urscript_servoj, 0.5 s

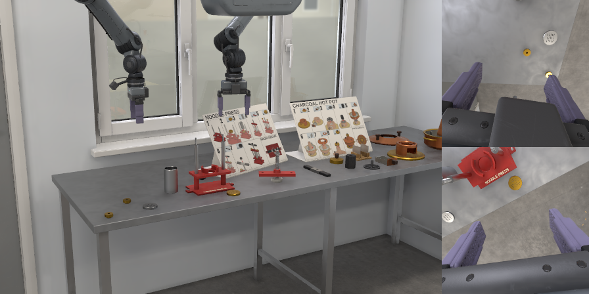R joints 75 5 -131 117 -57 -31 36, 202 -54 1098, 0 0 -100, -31 -95 0, 94. L joints 81 47 -132 106 -44 -18 45, 354 287 1082, 0 0 -100, -99 15 0, 94. Torso joints 785. Base. Camera -1715 1017 1529, 86 -45 -25, -47 -88 0
servoj([1.3121, 0.0884, -2.2814, 2.0359, -0.9963, -0.5454, 0.6213]) # right
rq_move(0) # right
servoj([1.4149, 0.8233, -2.3001, 1.8463, -0.7614, -0.3106, 0.7780]) # left
rq_move(0) # left
set_torso([0.785])
set_base([0.000, 0.000, 0.0000])

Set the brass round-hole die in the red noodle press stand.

servoj([1.3171, 0.0903, -2.2738, 2.0448, -1.0053, -0.5429, 0.6291]) # right
servoj([1.4277, 0.8253, -2.3049, 1.8581, -0.7671, -0.3095, 0.7862]) # left
set_torso([0.760])
